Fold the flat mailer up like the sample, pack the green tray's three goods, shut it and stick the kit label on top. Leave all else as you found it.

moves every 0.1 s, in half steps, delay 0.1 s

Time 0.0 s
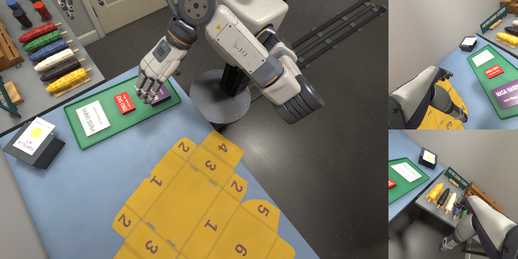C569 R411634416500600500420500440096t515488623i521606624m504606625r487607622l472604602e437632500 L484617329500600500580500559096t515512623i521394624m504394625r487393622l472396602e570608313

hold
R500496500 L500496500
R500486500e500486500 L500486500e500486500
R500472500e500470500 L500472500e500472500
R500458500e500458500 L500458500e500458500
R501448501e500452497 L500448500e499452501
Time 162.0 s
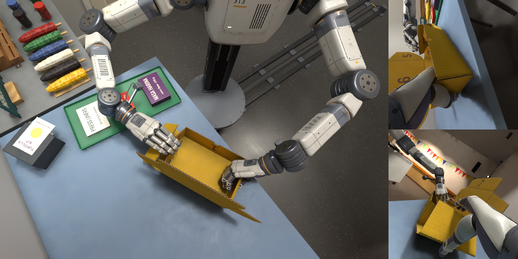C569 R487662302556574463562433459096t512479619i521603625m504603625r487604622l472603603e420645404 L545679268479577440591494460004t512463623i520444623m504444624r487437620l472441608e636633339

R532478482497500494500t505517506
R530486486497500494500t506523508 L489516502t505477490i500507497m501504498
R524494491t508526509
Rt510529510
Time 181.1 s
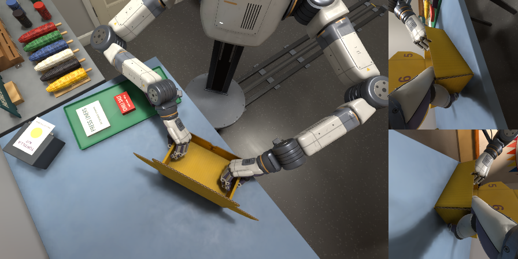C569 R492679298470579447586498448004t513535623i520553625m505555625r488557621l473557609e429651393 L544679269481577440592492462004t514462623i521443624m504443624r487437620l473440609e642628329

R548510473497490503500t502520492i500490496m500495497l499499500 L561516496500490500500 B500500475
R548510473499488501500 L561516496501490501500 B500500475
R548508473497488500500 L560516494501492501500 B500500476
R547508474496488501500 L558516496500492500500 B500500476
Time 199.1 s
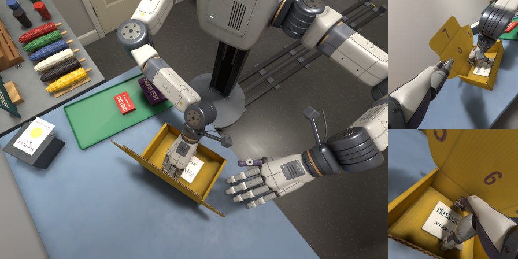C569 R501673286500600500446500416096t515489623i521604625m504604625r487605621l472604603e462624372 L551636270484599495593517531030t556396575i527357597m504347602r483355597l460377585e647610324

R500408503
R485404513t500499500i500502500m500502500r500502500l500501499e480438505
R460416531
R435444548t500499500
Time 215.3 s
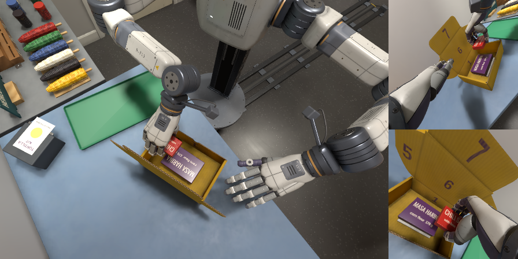C569 R493650293500600501446500416050t515513624i521579625m504578625r488579622l473575609e454607376 L551636270484599495593517531030t556396575i527357597m504347602r483355597l460377585e647610324

R551528461e557512470
R521530481e523516487
R500520494 Le500498500
hold
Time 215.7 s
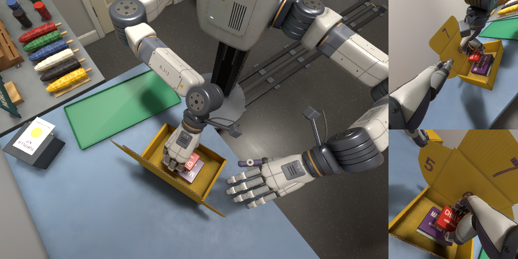C569 R502655286500600501446500416050t515513624i521579625m504578625r488579622l473575609e462609372 L551636270484599495593517531030t556396575i527357597m504347602r483355597l460377585e647610324

hold
R500496500
hold
R499504501
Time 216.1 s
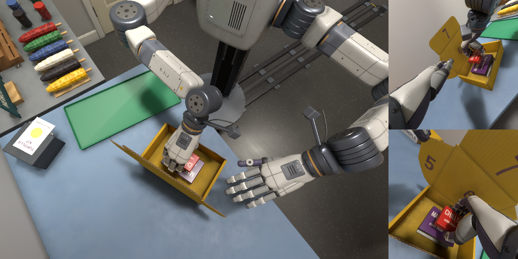C569 R502656286500600500446500416050t515513624i521579625m504578625r488579622l473575609e462610372 L551636270484599495593517531030t556396575i527357597m504347602r483355597l460377585e647610324

R499514501
R500532500
R499548501e497516500
R499554501
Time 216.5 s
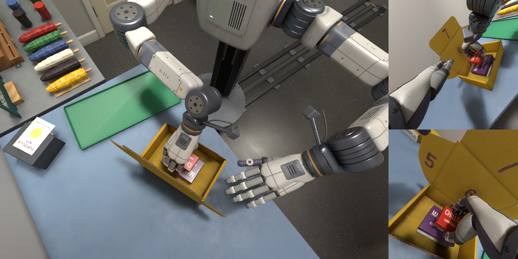C569 R502660286500600500446500416050t515513624i521579625m504578625r488579622l473575609e461613372 L551636270484599495593517531030t556396575i527357597m504347602r483355597l460377585e647610324

R499542501
R500528500
R500516500
R500510500t498512499r500498500
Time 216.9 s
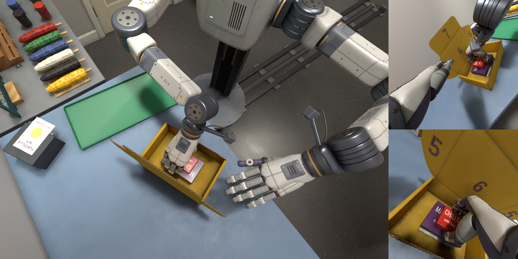C569 R501667287500600500446500416050t515513624i521579625m504578625r488579622l473575609e461616372 L551636270484599495593517531030t556396575i527357597m504347602r483355597l460377585e647610324

hold
Rt499506500i500497500m500497500r500499500
R500500500t501500500i500501500m500501500r500501500
R500502500t501498500i500503500m500502500r500503500l500502500
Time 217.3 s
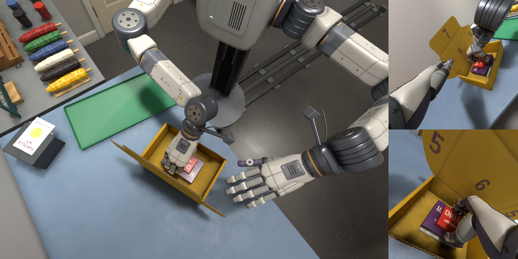C569 R501669287500600500446500416051t514512624i521579626m504578626r488578622l473575609e461616372 L551636270484599495593517531030t556396575i527357597m504347602r483355597l460377585e647610324

Rt501496500i500505500m500505500r500505500l500505500
Rt500493500i500508500m500509500r500509500l500513500
Rt500494500l500513500
Rt500497500i500504500m500505500
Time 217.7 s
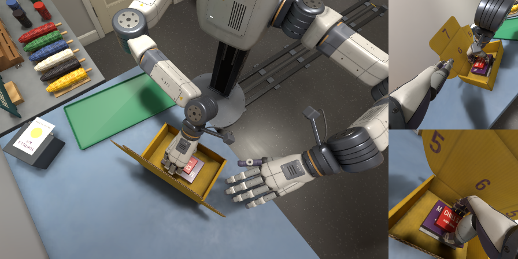C569 R501669287500600500446500416060t515509624i521584626m504583626r488583622l473581610e461617372 L551636270484599495593517531030t556396575i527357597m504347602r483355597l460377585e647610324

R500496500
R500482500
R500462500
R500442500
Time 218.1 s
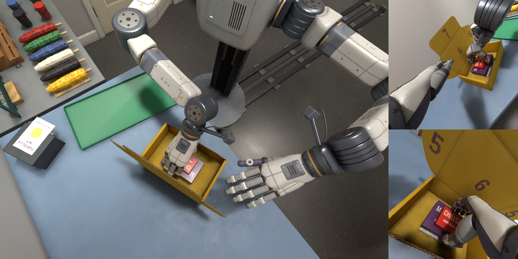C569 R501667286500600500446500416067t515505624i521588626m504588626r488588622l473588609e461615372 L551636270484599495593517531030t556396575i527357597m504347602r483355597l460377585e647610324

R501430501
R504428507
R504432516500498500500t500494500i500506500m500506500r500506500l499507497e493462504 L494496503500500503500
R484450530497490500500t500483499i500514500m500518500r500518500l499513495e458468525 L468480510498502510500
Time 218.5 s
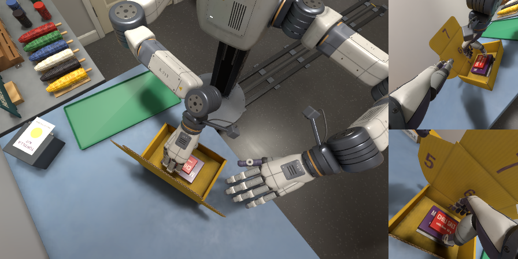C569 R502655287500600500446500416067t515505624i521588626m504588626r488588622l473588609e461610372 L551636270484599495593517531030t556396575i527357597m504347602r483355597l460377585e647610324

R462468545494480500500t500483498i500515499l500512495 L437460520495506518500
R444482554493472501500 L417448527493508525500
R441480554493470501500i500505498r500504499l499507496 L411442527492508527500
R444480554493470501500t500499500 L417448527493508525500
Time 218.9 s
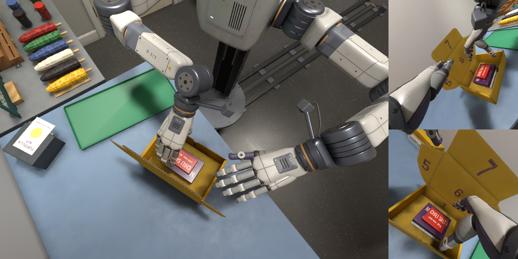C569 R496647295500600497456497410096t515489623i521602626m504605626r488605622l473600605e449606379 L540629273473596493592528528030t556396575i527357597m504347602r483355597l460377585e644610322

R446480554494472503500r500501500l499504498 L418448526493508525500e466492477
R444482554494472503500 L415450523495508524500e462492476
R444482554493472501500 L411454516493506522500e455488474
R444482554494472500500 L405470500496504517500e438492467
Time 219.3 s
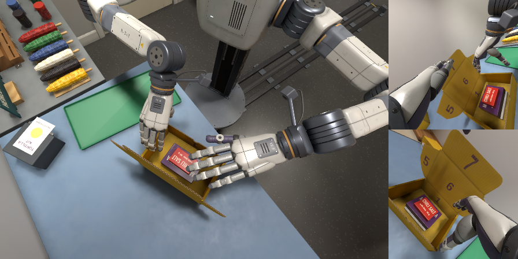C569 R485643305499600491475491403096t515487623i521602626m504606626r488607621l472603603e433606393 L523618278457590490587544521030t556396575i527357597m504347602r483355597l460377585e637609317

R442480553493472501500 L402484484
R444482551493470501500 L399496473
R445482550493472501500 L401500468499500501500
R450482549496474501500 L405500470
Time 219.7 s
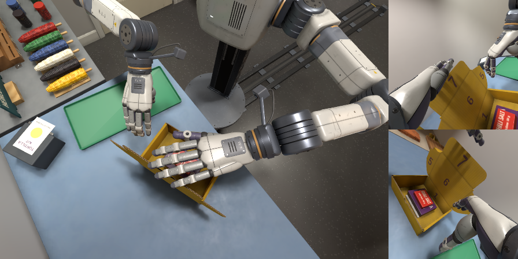C569 R473639316500599486495486401096t515488623i521602626m504606626r488607622l472604602e421608410 L503614275450586490584551519030t556396575i527357597m504347602r483355597l460377585e622607310

R458484541496478501500 L416500473
R470490530497484500500e483496550 L437500479
R481494518497490500500e492498529 L460500485
Re495500515 L482500492
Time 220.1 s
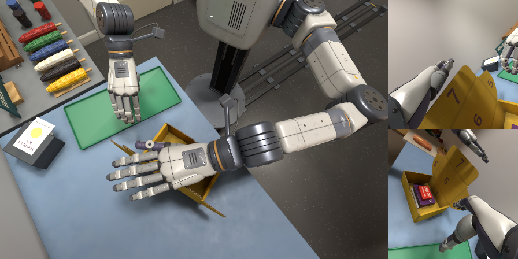C569 R464636324502598483511483402096t515488623i521602625m504606626r488607622l472604602e415609425 L485614270450586489584551518030t556396575i527357597m504347602r483355597l460377585e603607306

hold
hold
R500500500
hold
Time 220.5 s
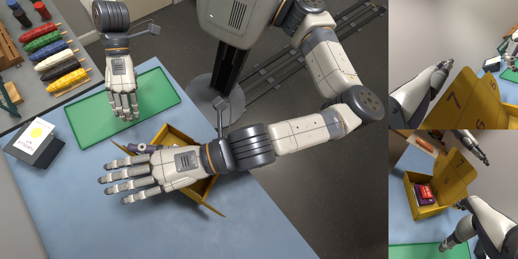C569 R464636325502598482513482402096t515488623i521602625m504606626r488607622l472604602e415609426 L484614269450586489584551518030t556396575i527357597m504347602r483355597l460377585e602607306

Rt505503501i500506498m500501499
Rt533524502i501517493m500509498r500503499
Rt557554489i503526486m500519496r499512495l497504497
Rt555581469i504531480m501534487r497524488l494507495
Rt519590453i505527477m501534483r496528484l491513489
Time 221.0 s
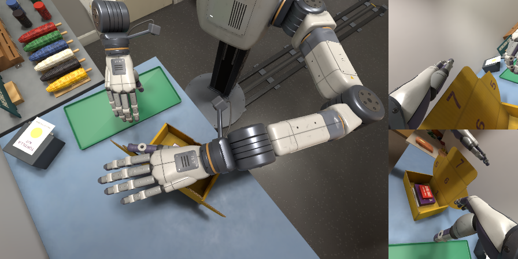C569 R463636325502598482513482402085t559520621i523620617m504619623r487614619l471605602e415609426 L484614269450586489584551518030t556396575i527357597m504347602r483355597l460377585e602607306

Rt488568460i503518484m501526482r496525482l491516486
Rm500513489r497515487l493512489
Rt485514493m500507493
Rt493505498i500504495r499503496l498503497
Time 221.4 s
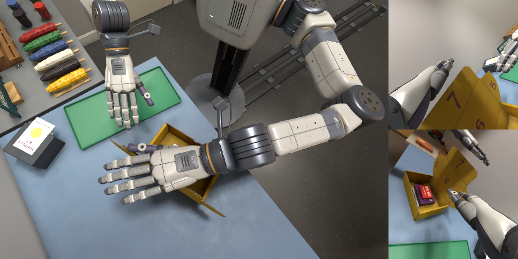C569 R463636325502598482513482402033t564598577i526641600m505650605r483642601l462619590e415609426 L484614269450586489584551518030t556396575i527357597m504347602r483355597l460377585e602607306

Rt495503500i500502497l500500499 L500504500
Rt497502499i500502497r500501499 L501512501
Rt498501499 L506528503
Ri500501498l499504495 L507548505500498500500
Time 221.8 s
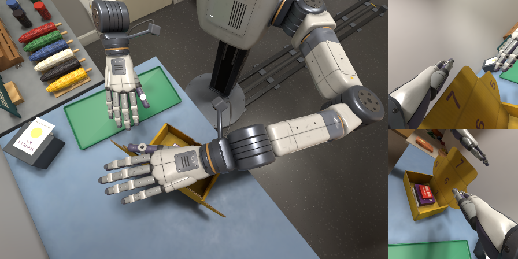C569 R463636325502598482513482402030t556603575i526642599m504654602r482645597l461619590e415609426 L484615269450586489584551518030t556396575i527357597m504347602r483355597l460377585e603607306

Ri501502497 L510550508
L511540512e518508502
L512522519
L516510523
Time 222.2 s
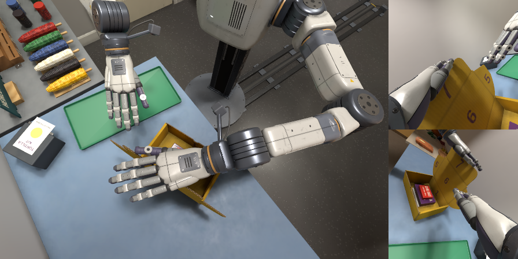C569 R463636325502598482513482402029t555604574i527641600m504654602r482645597l461620589e415610426 L486624271450586489584551519030t556396575i527357597m504347602r483355597l460377585e607610306

L517504528
L517506528
L518512529
L520522531
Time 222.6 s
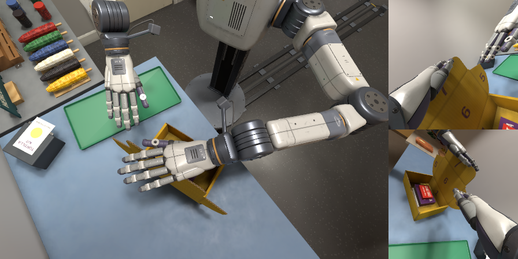C569 R463636325502598482513482402029t555604574i527641600m504654602r482645597l461620588e415610426 L489625276450586488583552519030t556396575i527357597m504347602r483355597l460377585e613610307

L521534532
L521548532
L517564528503500500500
L512578519501500501500
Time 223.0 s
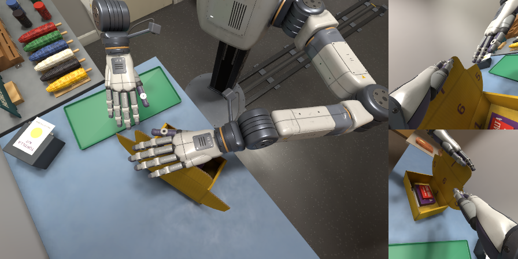C569 R464635325502598482513482402029t555604574i527641600m504654602r482645597l461621588e415610426 L493627283449585486583553518030t556396575i527356596m504347602r483355597l460377585e617610309

L504586504495500507500
L495572494482502516500
L492554491474502521500
L491542490469502523500
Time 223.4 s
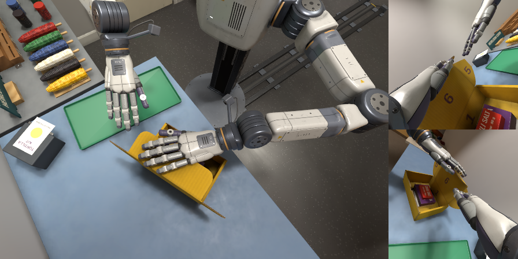C569 R463636325502598482512482402029t555604574i527641600m504654602r482645597l461621588e415610426 L494640284444580478580559512030t556396575i527356597m504347602r483355597l460377585e622620310

L488538484469500523500
L483538478468500524500
L483534475468500521500
L484528474469500520500
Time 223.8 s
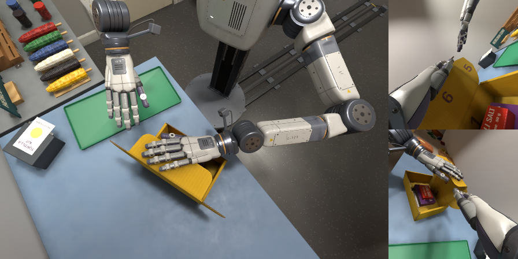C569 R464636325502598482513482402029t555604574i527641600m504654602r482645597l461621588e415610426 L492646281433564462570572497030t556396575i526356596m504347602r483355597l460377585e621639314

L487522477472500517500
L488518481480500513500
L493510490
L499502499503500500500i501501502
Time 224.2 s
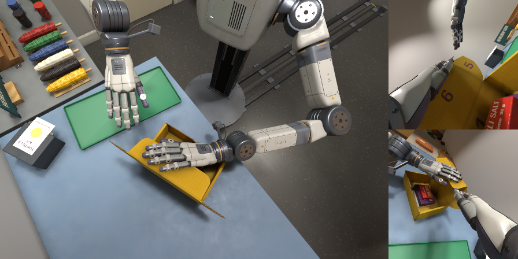C569 R464636325502598482513482402029t555604574i527641600m504654602r482645597l461621588e415610426 L489648277427549452562577484030t556396575i526356596m504347602r483355597l460377585e618650317

L505492509515500492500
L511482515523500484500
Rl500499500 L513474520531500480500i500503503
L515470522534500478500i500504504
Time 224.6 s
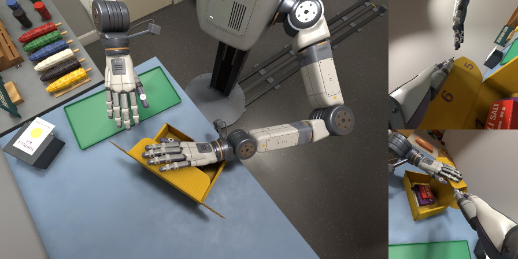C569 R463636325502598482513482402029t555604574i527641600m504654602r482645597l461621588e415610426 L491646279431559458567574492030t556396575i527356597m504347602r483355597l460377585e621638314

Rl499502497 L513470520534500478500i500503503
Rl499504495 L512466516534500478500i500500499
L509464513535500476500i500499498
L507460510536500478500i500498497
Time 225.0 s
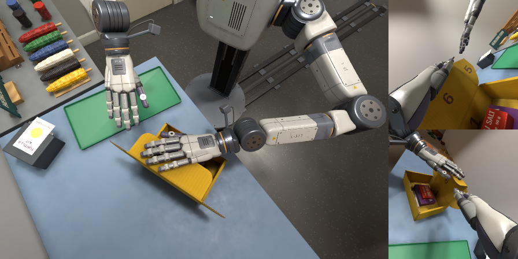C569 R463636325502598482513482402029t555604574i527642600m504654602r482645597l461620589e415610426 L494642283439574472576565507029t556396575i527359599m504347602r483355597l460377585e622622311

R499500499501502499500 L504446504529500482500
R497500497500506494500 L496428496519500488500e482442498
R496498493501512489500 L506430486516496494500e493460501
R493498490499518482500 L529452476521486497500
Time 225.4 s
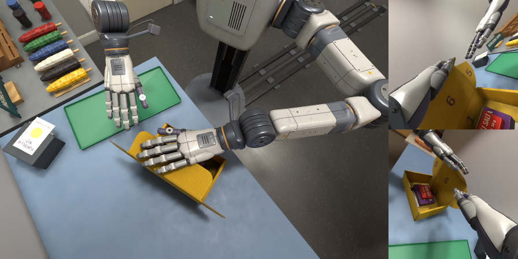C569 R463636324504598483509482402029t555604574i527642600m504654602r482645597l461620588e415610425 L495629284450586488584551519029t556396575i527357597m504347602r483355597l460377585e620603310

R492498485500524476500 L555480469529480496500
R491496481500526473500 L564488466531478496500
R491496481500528470500 L564488466531476496500
R489498483500528470500 L560488467531476496500
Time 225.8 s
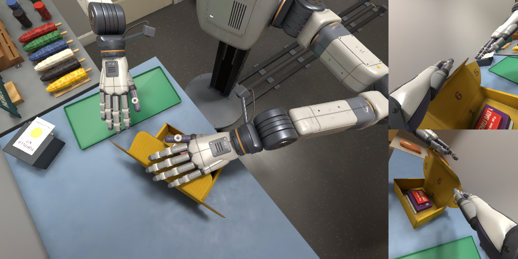C569 R462635322516597481493482402029t555604574i527642599m504654602r482645597l461620588e415611425 L504625280453588497582545537030t556396575i527357597m504347602r483355597l460377585e625602312

R489498485500528470500 L561488469531476496500
R489498485498528472500 L562490468531478496500e532490517
R491498484498528472500 L560490467530478497500e523488514
R491498484500528473500 L550492468530478497500e517494509
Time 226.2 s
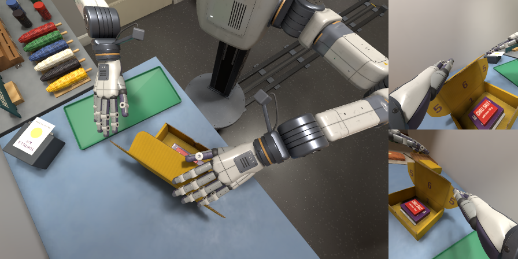C569 R461634318531592477471486405029t555604574i527642599m504654602r482645597l461621588e415614425 L516623274455589509575532558030t556396575i527357597m504347602r483355597l460377585e631601315

R491496484501528472500 L533496470530476500500
R489498485500528470500 L517500471530476503500
R488500484500528470500 L505504473529476506500
R489498485498528472500 L500504476529476506500
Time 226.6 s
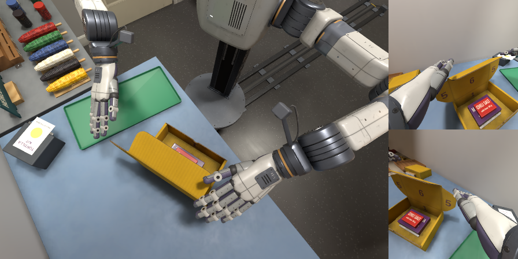C569 R459634314545583468449495414029t555604574i527642599m504654602r482645597l461621588e415616424 L524622267451585521562517576030t556396575i527357597m504347602r482355597l460377585e633601316

R491498484500528473500e502506496 L498502474531476507500
R492500485500528473500e502506496 L501502475531476507500
R492498485500528470500e502508496 L501504475528476507500
R492498485500528470500e503510492 L501506475528476507500
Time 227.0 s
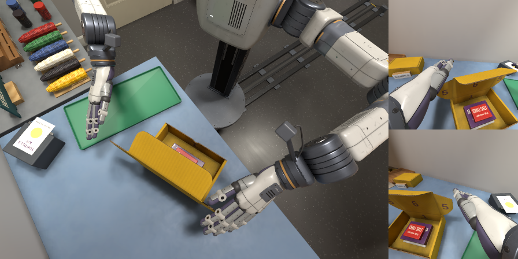C569 R458633311553574458433507426029t555604574i527642599m504654602r482645597l461621588e416618423 L523622263443577529548502588030t556396575i527357597m504347602r482355597l460377585e631600315

R491498484498528472500e503508492 L500502476528476507500
R494500484500526473500 L500502476531476507500
R494500484500526470500 L500502476531476507500
R494498484500528470500 L500504476529476508500
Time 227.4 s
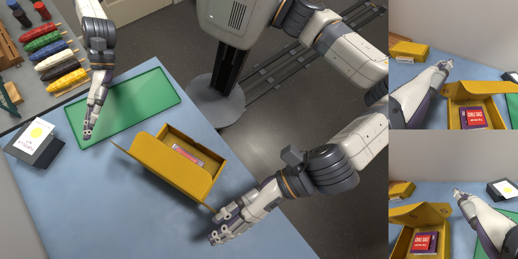C569 R456632308558564449424519438029t555604574i527642599m504654602r482645597l461621588e416619422 L523622259435568533535488593030t556396575i527357597m504347602r482355597l460377585e629600314

R492498485500528473500 L500506476528476507500
R494498487500528473500 L500504476528476507500
R494498487500528470500l500499500 L498508477528476507500e487492495
R495500486500528470500 L494512476527474508500
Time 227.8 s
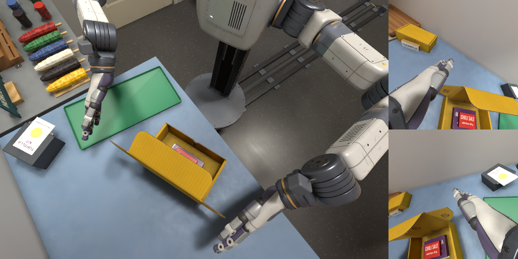C569 R455631304558551436419537455029t555604574i527642599m504654602r482645597l461621588e418622420 L523622253425556534519468593030t556396575i527357597m504347602r483355597l460377585e626600313

R494498484498528472500l500502497 L488518475525472510500
R494500484498528472500l499504495 L484524477522470512500
R496502474500528473500 L483530478521468511500
R499504457501524475500 L483530478519468512500
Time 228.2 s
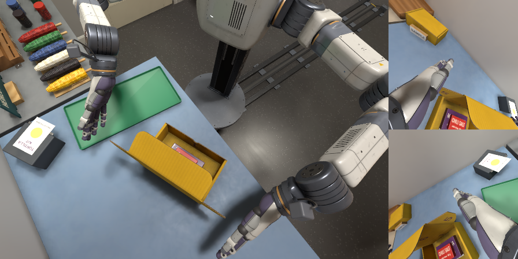C569 R454631301554539425421554471029t555604574i527642599m504654602r482645597l461620589e419625416 L520626248415545527504453588030t556396575i527357597m504347602r482355597l460377585e624600312

R502506434499518482500e527502443 L480530478519470512500
R504512412498510491500e534496434 L481530479518472511500
R505514414e539498432 L484524482515476508500
R506512435 L491516487511482506500
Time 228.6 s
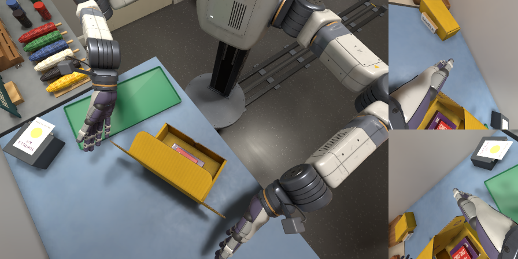C569 R454632286549533419424562479029t555604574i527642599m504654602r482645597l461620588e426625404 L516632243408535514490442581030t556396575i527357597m504347602r482355597l460377585e621601311

R503506465 L493508493507488505500
R501500486
hold
R500500500
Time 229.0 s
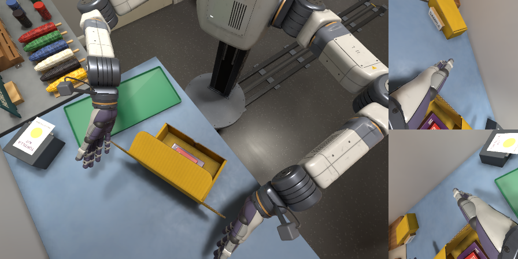C569 R455633280549533419424562479029t555604574i527642599m504654602r482645597l461620588e428625400 L515633242406532509486438577030t556396575i527357597m504347602r482355597l460377585e620601310

hold
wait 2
R513506485 L481504506501500499500
R524510470501500499500 L464510511
R530510470 L460510515501500499500
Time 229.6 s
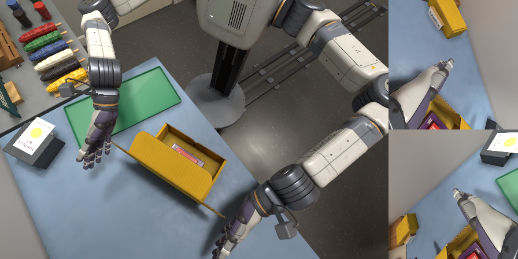C569 R457634277549533420424562479029t555604574i527642599m504654602r482645597l461621588e431625397 L511634243406533509486438577030t556396575i527357597m504347602r482355597l460377585e618600310

R522504483 L474506513501500499500e485488498
R521498500 L489498518
R524496508i500502498l500502497 L499496525
R529498508i500502497l499502497 L496496528
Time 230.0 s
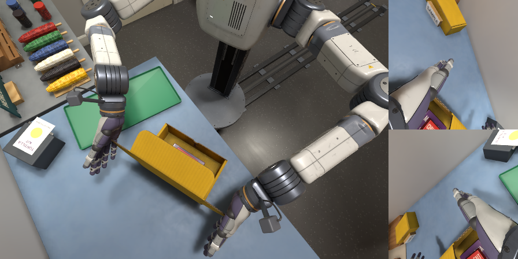C569 R460635276549534420424562480029t555604574i527642599m504654602r482645597l461622587e432625395 L509635246406534509485438577030t556396575i527357597m504347602r482355597l460377585e617599310

R535498503 L489498532
R541498503i500501498e506496492 L484498536
R544498506i499500500l499501497 L485498538
R538500512i500499501l500501497 L494500538
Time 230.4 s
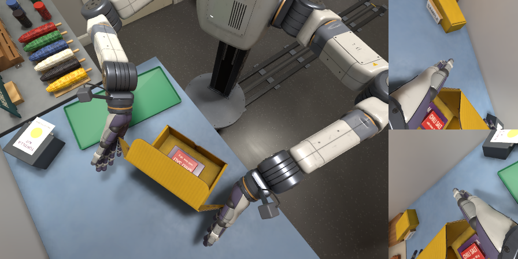C569 R466634278549534420424562479030t555604574i527644596m504654602r482645597l460622586e432625395 L508634252406534510486438577030t556396575i527357597m504347602r482355597l460377585e619597311

R538500515i500499501l500501496 L500502538
R539500516 L500500538
R540500515l499501496 L498498540
R541498509l500500499 L492498539
